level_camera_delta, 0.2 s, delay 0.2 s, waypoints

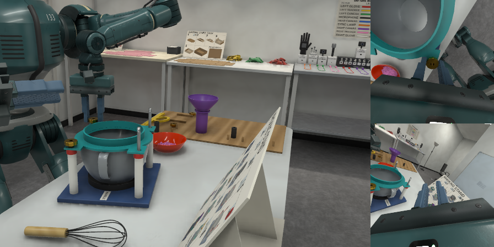R -216 132 579, 79 1 61, 44 -71 -55, 20. L -247 285 947, 0 100 0, -100 0 7, 28. Base. Camera 439, 1 29 96, 100 -4 0

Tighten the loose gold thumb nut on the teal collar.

R500500500501501499500 L500501500501535501472 B500500500
